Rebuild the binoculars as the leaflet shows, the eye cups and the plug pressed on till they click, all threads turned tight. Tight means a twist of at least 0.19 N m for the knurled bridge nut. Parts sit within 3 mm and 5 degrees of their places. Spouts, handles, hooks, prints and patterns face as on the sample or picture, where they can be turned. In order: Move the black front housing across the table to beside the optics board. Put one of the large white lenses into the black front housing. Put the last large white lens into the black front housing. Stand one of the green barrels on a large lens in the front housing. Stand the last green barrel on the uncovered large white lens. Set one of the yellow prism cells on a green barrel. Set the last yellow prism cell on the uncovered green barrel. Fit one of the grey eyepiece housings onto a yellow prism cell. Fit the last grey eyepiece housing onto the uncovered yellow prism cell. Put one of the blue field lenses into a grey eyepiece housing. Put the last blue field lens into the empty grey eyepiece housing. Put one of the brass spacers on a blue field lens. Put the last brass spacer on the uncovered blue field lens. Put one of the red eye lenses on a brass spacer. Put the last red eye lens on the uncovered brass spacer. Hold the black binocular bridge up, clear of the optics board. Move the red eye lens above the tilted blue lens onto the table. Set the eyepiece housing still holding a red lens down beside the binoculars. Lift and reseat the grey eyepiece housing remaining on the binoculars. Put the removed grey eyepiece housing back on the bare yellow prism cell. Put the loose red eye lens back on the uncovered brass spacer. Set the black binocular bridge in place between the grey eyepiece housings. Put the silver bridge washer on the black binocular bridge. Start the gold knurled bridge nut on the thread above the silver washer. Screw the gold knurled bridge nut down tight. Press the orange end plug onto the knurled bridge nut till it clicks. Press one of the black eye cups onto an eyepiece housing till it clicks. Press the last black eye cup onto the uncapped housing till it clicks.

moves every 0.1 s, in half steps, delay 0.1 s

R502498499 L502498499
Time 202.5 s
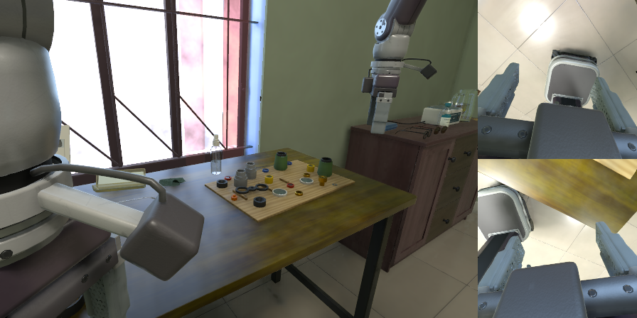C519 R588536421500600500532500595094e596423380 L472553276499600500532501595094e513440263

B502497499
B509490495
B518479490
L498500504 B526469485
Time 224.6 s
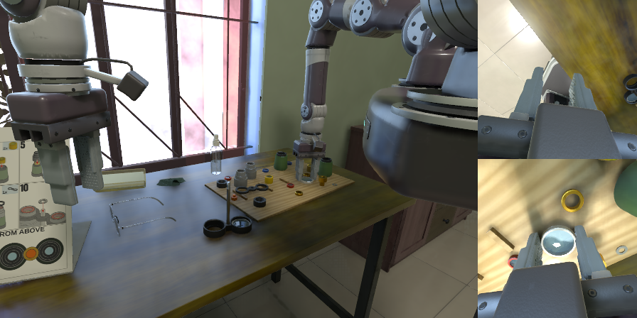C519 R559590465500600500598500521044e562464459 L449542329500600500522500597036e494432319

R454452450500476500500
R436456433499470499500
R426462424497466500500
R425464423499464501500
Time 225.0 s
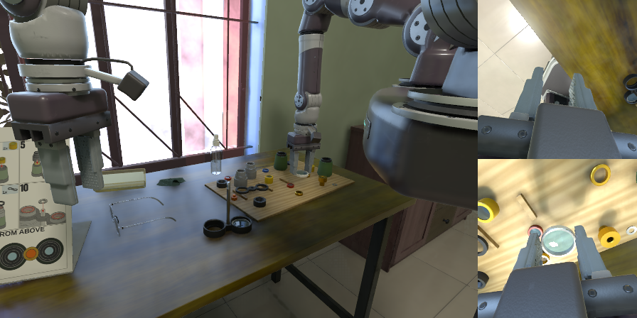C519 R550581456500600501594499535044e553455451 L449542329500600500522500597036e494432319

R426462424499464501500
R427464422500464500500
R426464421500464500500
R429466421500464500500
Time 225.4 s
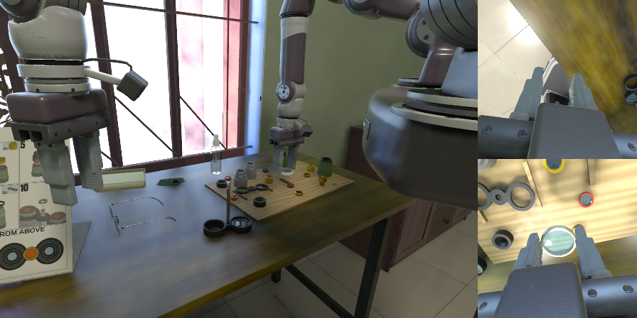C519 R534574440500600500582500558044e539447435 L449542329500600500522500597036e494432319

R426464424500464500500
R426464424500464500500
R426464424500464500500
R424464423499464501500
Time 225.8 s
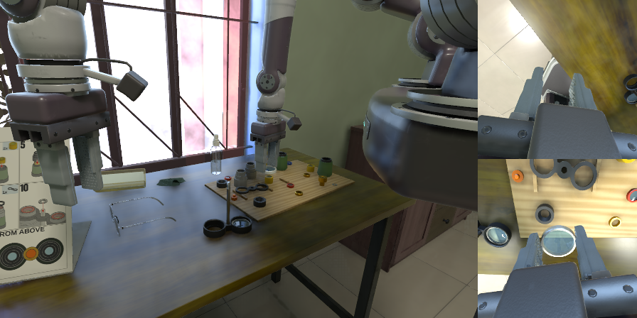C519 R518567424500600501564499577044e532441417 L449542329500600500522500597036e494432319

R424466423499464501500
R423466421499464501500
R423472424497464500500
R423480424497464500500
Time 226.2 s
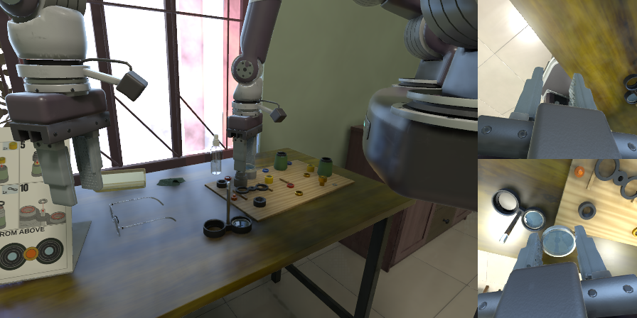C519 R503560407500600501542499591044e529438402 L449542329500600500522500597036e494432319

R431496431499466501500
R441510440499470501500
R459532456499478501500
R478558477
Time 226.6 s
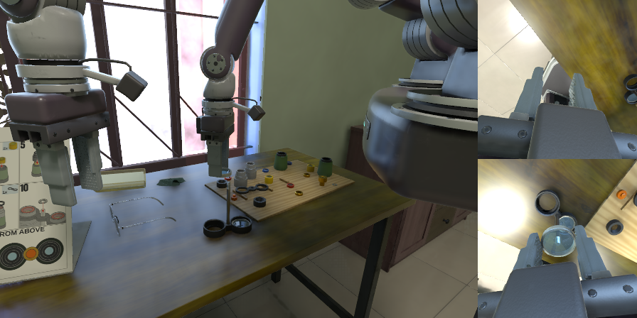C519 R488558393500600500520500598044e525442391 L449542328500600500522500597036e494432319

R491578492
R499588499
R501586501
R501576501
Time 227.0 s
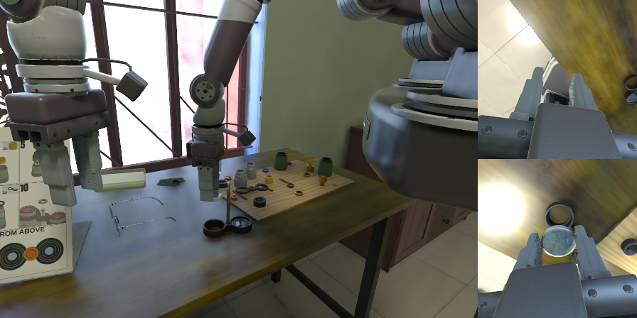C519 R485573389500600500515500599044e519455389 L449542329500600500522500597036e494432319

R501558501
R503538503
R503520503
hold
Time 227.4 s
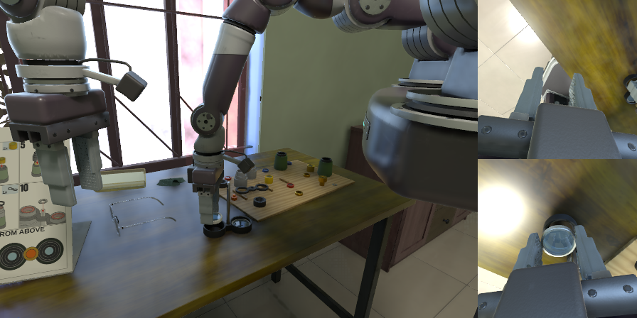C519 R485586389500600500515500599044e516466389 L449542328500600500522500597036e494432319

hold
hold
R507506501
R510512501
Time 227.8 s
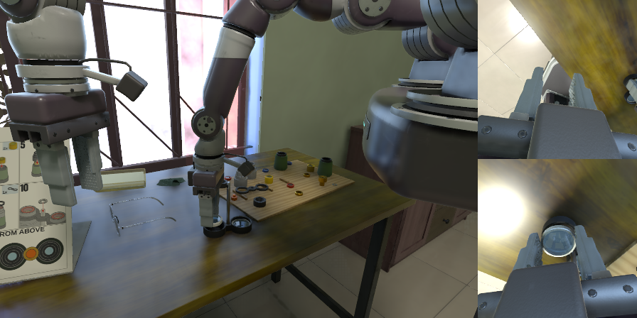C519 R485587390500600500515500599044e516467390 L449542328500600500522500597036e494432319

R509514502
R504510501500500500514
R501506501
hold
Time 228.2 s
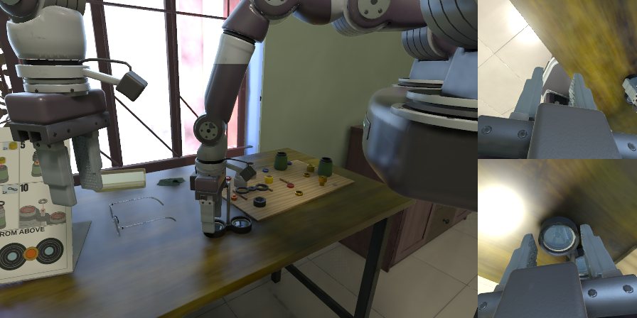C519 R486590390500600500515500599058e516469390 L449542329500600500522500597036e494432319

hold
R503496500
R503486500
R503468500
R501440501
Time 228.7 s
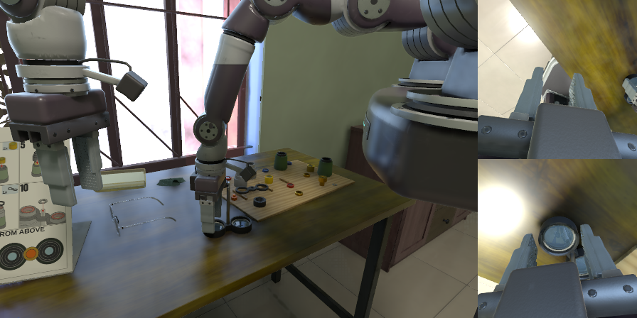C519 R486589390500600500515500599058e516469390 L449542329500600500522500597036e494432319

R503414503
R509400514
R517396526
R529410551
